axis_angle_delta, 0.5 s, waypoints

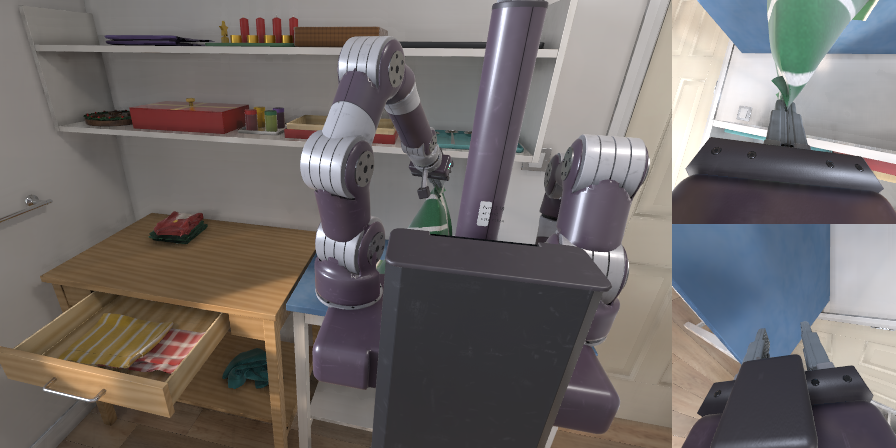R 417 -240 911, 79 -12 -61, 60 -8 79, 47. L 475 22 1220, 72 -29 -63, 35 94 -3, 3. Base. Camera -528 87 1537, 89 19 -42, 22 -98 1

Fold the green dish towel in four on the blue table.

right position: 0.0 0.0 0.0
left position: -2.3 0.0 9.2; rotation: -0.36 -0.93 -0.11 9.7; gripper: 0.0
